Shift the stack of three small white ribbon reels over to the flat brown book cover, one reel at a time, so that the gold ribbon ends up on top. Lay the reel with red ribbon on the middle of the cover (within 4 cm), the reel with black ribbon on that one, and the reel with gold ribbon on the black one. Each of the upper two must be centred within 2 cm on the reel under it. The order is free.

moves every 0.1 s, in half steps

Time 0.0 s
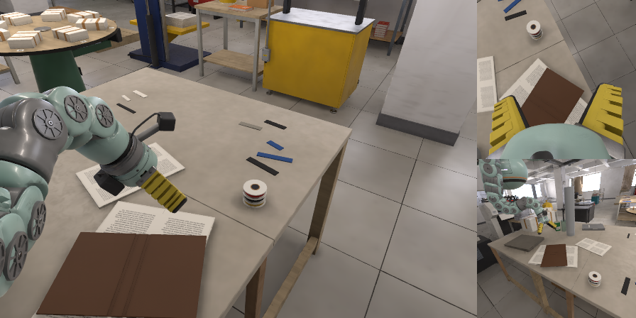C536 R466595355540586531563498423087e444554298

hold
R508496509
R519486526503498497500
R532474547505496493500
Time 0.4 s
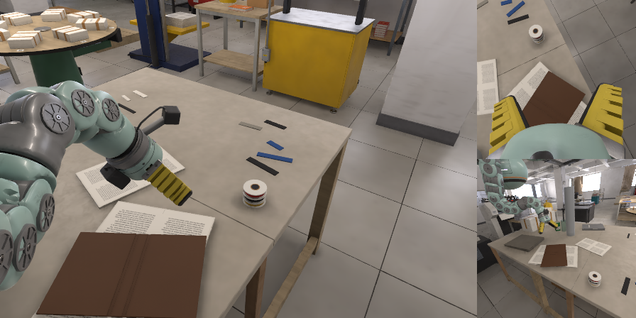C536 R469593358541585532564498423087e445554300

R543468563506494492500
R552458577509494489500
R556456581514492488500
R556454584515492487500
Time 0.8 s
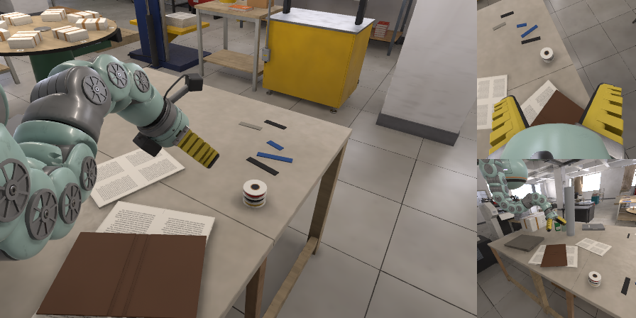C536 R480585375546579541568499426087e451553313

R556454581514492486500
R556452584515490487500
R556454584515490487500e532484556
R554454582515490487500e530482556
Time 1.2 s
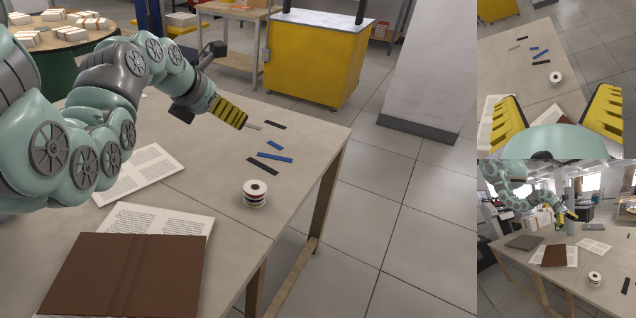C536 R492576393550570551572499431087e458550326

R553452584515490487500
R555454580514490488500
R552456579513492491500
R544462567512494492500
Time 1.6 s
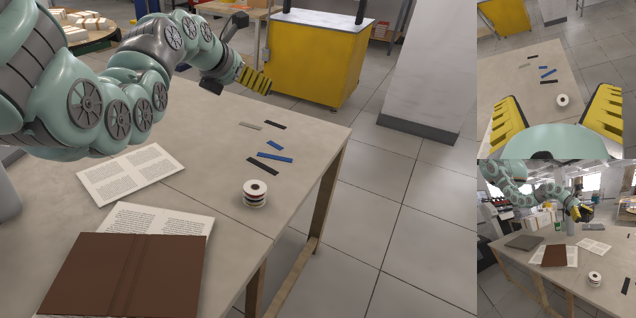C536 R504567410552562560576500435087e466544339

R533470551509494495500
R519480531505496496500
R506490513
R498498504
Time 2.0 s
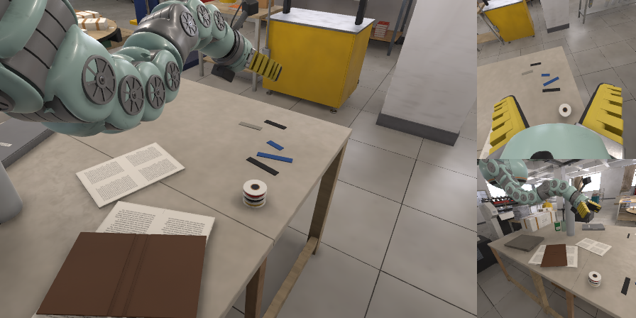C536 R508563416552558562577500436087e469540345

hold
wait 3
R498502501
hold
hold
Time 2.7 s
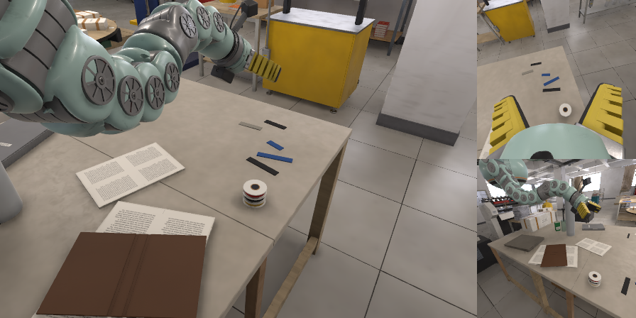C536 R508564416552558563577500436087e469540345

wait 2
R500504500
R500512500e499512498
R500522500e499522498
R499530498e500530500
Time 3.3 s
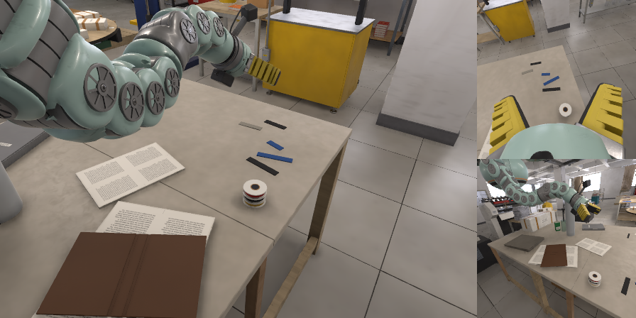C536 R507567416552558563577500436087e469542345

R500534500e500536500
R500542500e500542500
R500548500e499546498
R500554500e499548498
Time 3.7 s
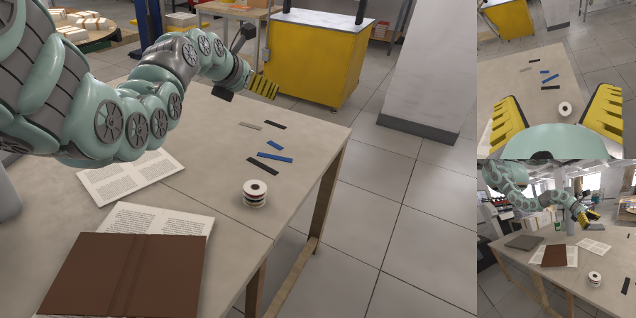C536 R507575416552558563577500436087e469551344

R500552500e500548497
R500548500e500546497
R500544500e499544498
R500542500e499544498
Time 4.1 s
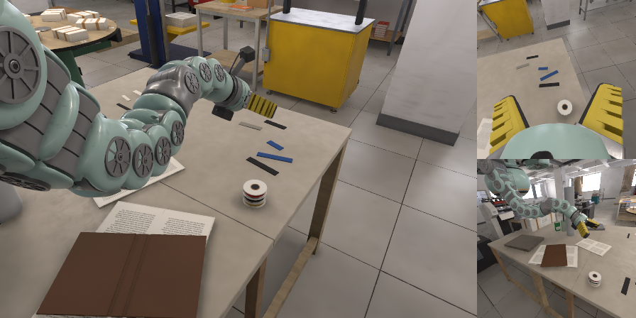C536 R507585416552558563577500436087e469561344

R500542500e502544499
R500544500e502546499
R500546500e499546498
R500546500e499546498
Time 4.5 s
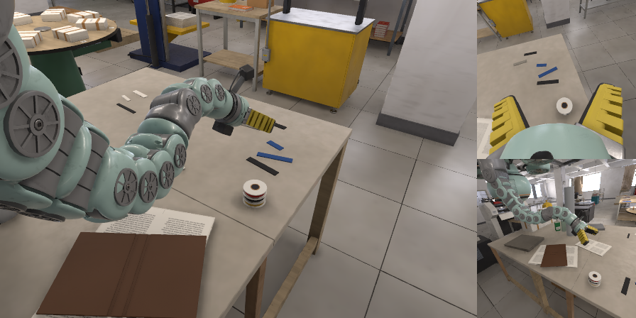C536 R507596416552558563577500436087e469571344

R500546500e499546498
R500546500e499546498
R500542500e502544499
R500544500e502544499
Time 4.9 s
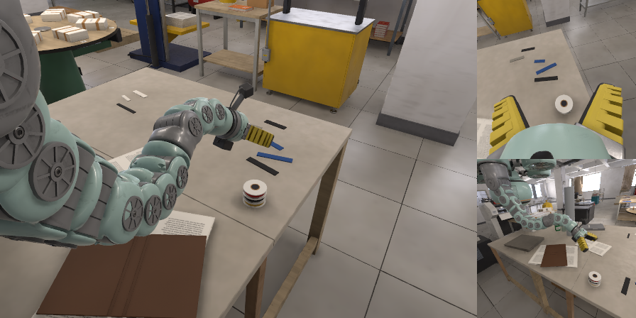C536 R507606416552558563577500436087e469581344

R500546500e499544498
R500544500e499542498
R500540500e499542498
R500542500e500544500
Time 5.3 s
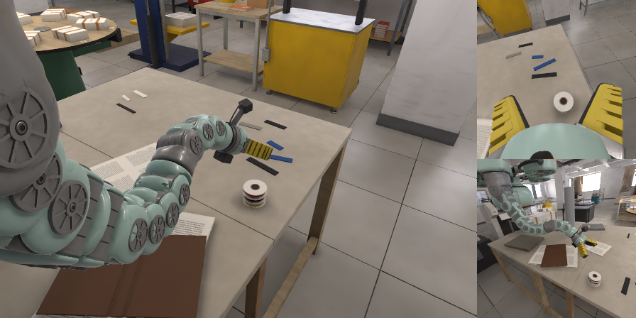C536 R507615416552558563577500436087e469590344

R500544500e502544499
R500542500e502544499
R500544500e499544498
R500546500e499544498
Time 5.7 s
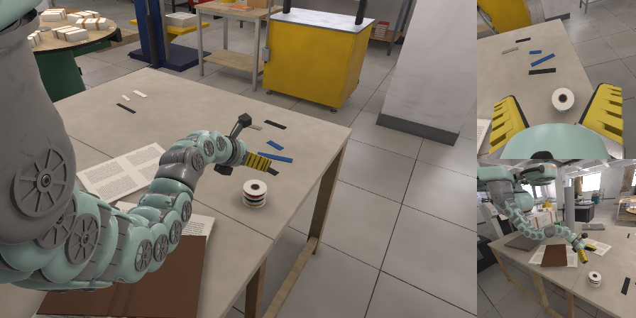C536 R507623416552558563577500436087e469600344

R500544500e499544498
R500542500e500544500
R500542500e500544500
R500544500e500544500
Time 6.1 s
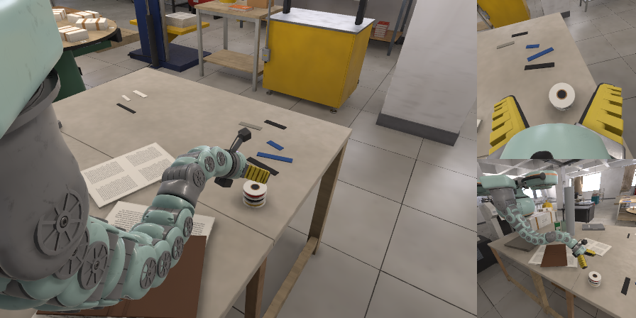C536 R507634416552558563577500436087e469609344

R500540500e500544500
R500534500e500542500
R500526500e500532500
R500516500e500518500
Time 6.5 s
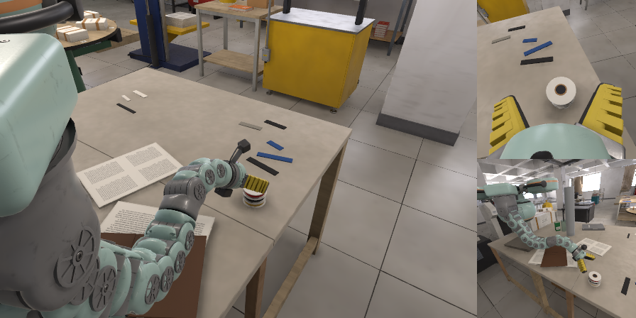C536 R507641416552559562577500436087e469618345

R501508502
hold
R500502500
hold
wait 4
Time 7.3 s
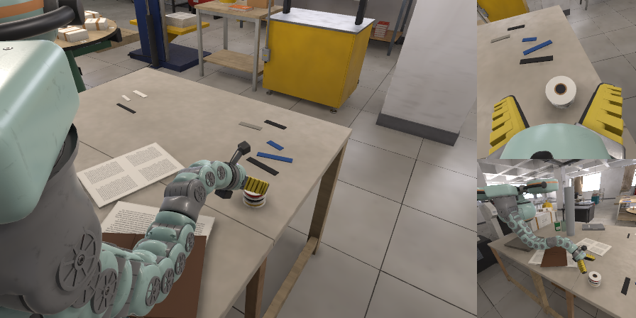C536 R507642416552558563577500436087e469618345

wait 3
R501502502
R509508508
R520516517
R527528522
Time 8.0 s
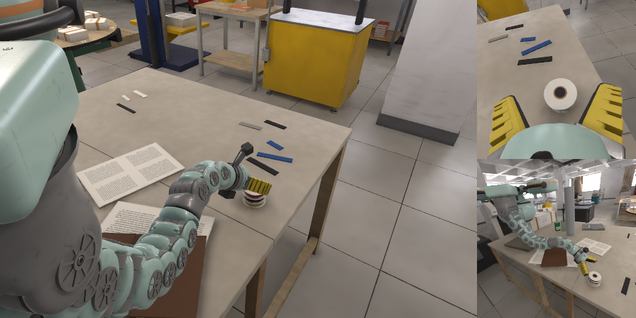C536 R510645419552558562577500436087e470618346

R526534525
R520538517
R511536509500500500460
R504528505503500500460
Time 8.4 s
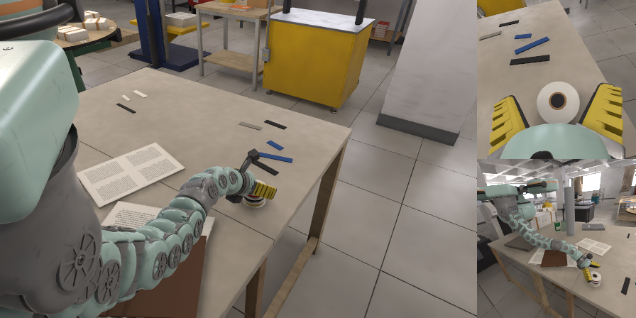C536 R514653422552559562577499436087e473616351

R503522503501500502460
R501512502
hold
R500500500500500500460
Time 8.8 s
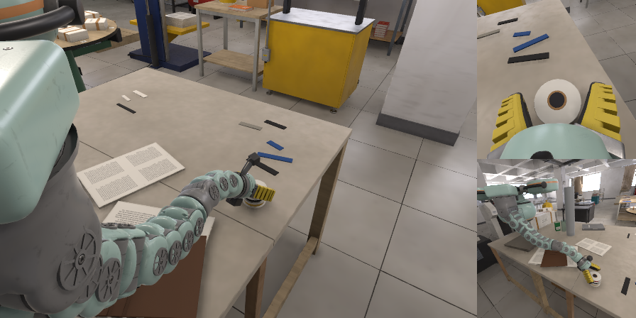C536 R514655422552558563577500436074e473616352

R500500500500500500460
R500500500500500500460
R500500500500500500460
R500500500500500500490
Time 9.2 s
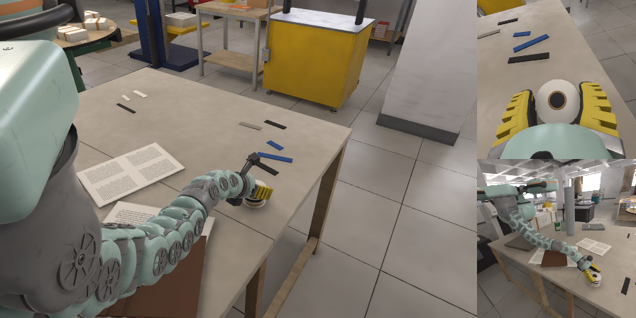C536 R514655422552558563577500436061e473616352

R500500500499500498490
R500500500500500500490
R500502500500500500490
R500502500500500500490
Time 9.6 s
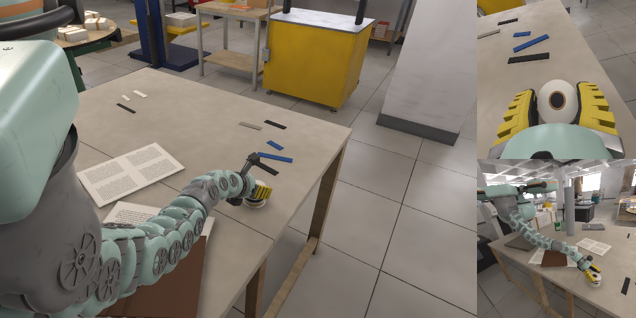C536 R514655422552558563577500436056e473616352

R500500500500500500490
R500498500500500500490
R499482498
R495464494
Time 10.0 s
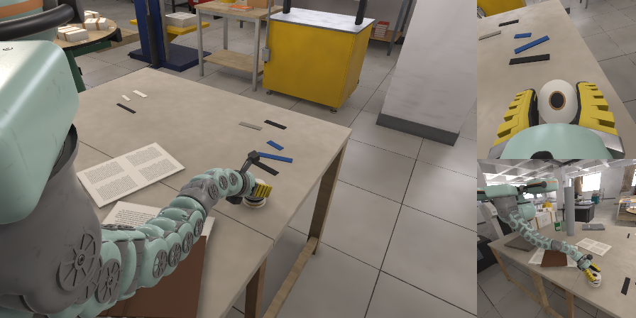C536 R514652422552558562577500436055e473616352

R480460480
R461462467500502500500e484516463
R445470457500504500500e478518456
R432480448500506500500
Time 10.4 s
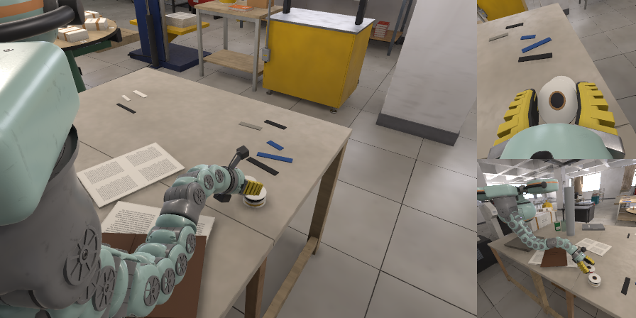C536 R507645415552558562576500436055e470619343

R427492439500508500500
R424500436499510498500
R423502437499510498500
R423500437500510500500
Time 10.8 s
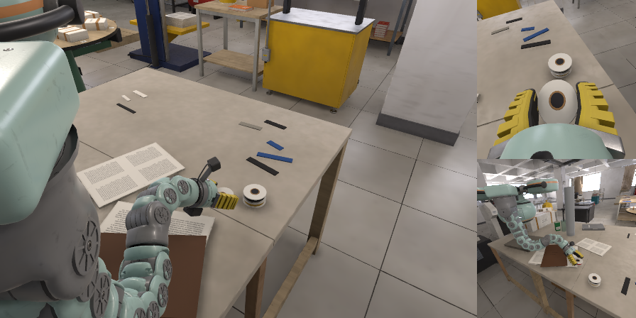C536 R491644402556558559573500431055e460625332

R424502436498510501500
R423504434498510501500
R421502436500512500500
R423502434500512500500e448508460
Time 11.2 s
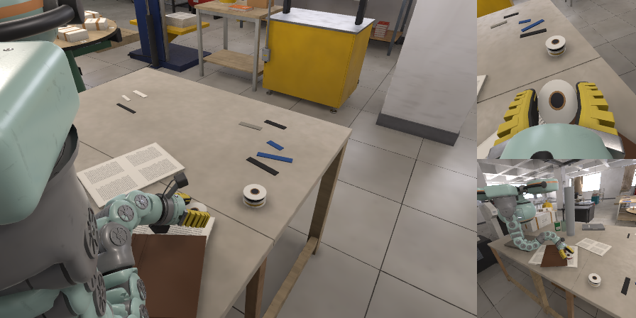C536 R472644386560558555567501426055e450628321

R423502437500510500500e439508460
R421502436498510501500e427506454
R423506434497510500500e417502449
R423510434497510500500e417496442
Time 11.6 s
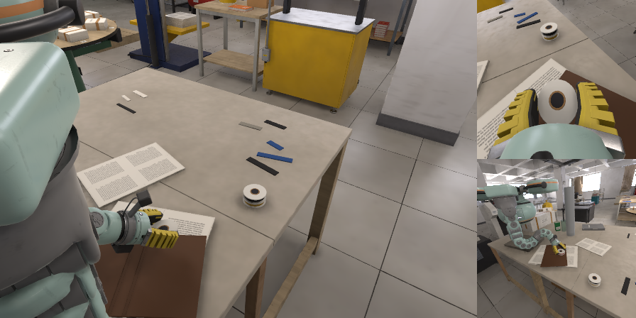C536 R458644373563558551563500422055e436629311

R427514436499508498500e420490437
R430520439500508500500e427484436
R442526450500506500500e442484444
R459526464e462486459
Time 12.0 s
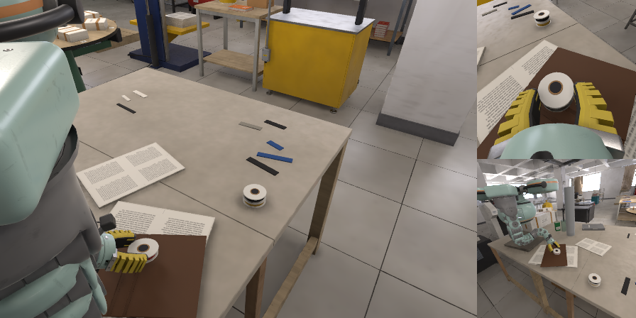C536 R443648360566558548559500419050e421626298

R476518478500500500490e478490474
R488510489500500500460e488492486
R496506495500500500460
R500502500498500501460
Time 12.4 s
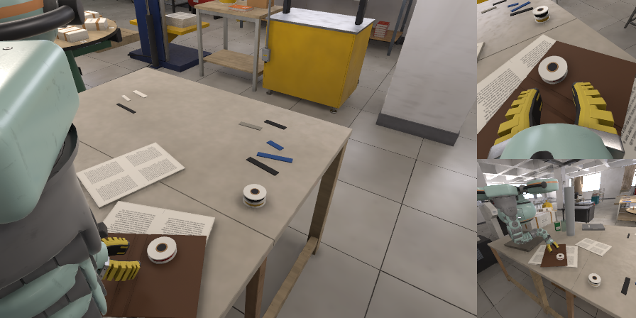C536 R440651357566558548559500419047e418625294

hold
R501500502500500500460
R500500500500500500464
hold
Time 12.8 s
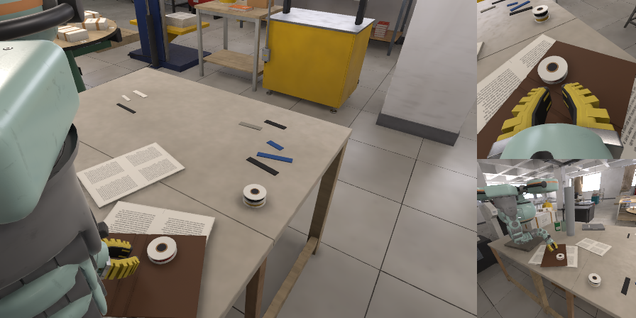C536 R440651358566559548559500419015e418625294

hold
hold
hold
R512498511500500500540
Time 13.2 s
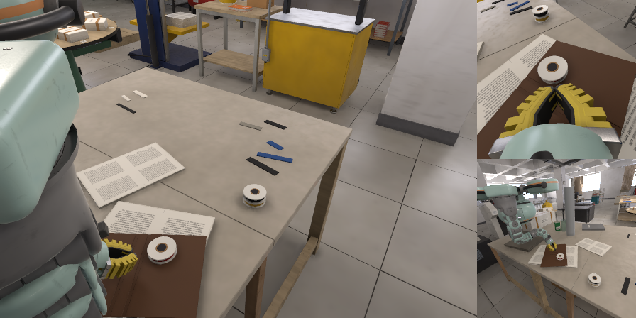C536 R440651358566559548559500419000e418625294

R525494523500500500540
R536490533500500500540
R537490534502498499540
R531492527502498499540
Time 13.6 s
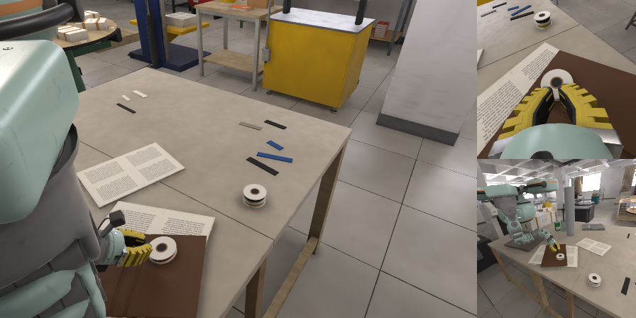C536 R447649365566558548559500419013e420625299

R521496516500500500540
R511498509500500500540
R505498506500500500540
R503500503500500500540
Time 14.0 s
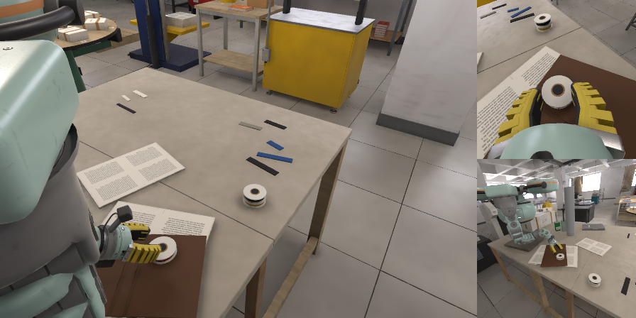C536 R449649366566558548559500419048e421625302

R501500502500500500540
R500500500500500500534
hold
hold
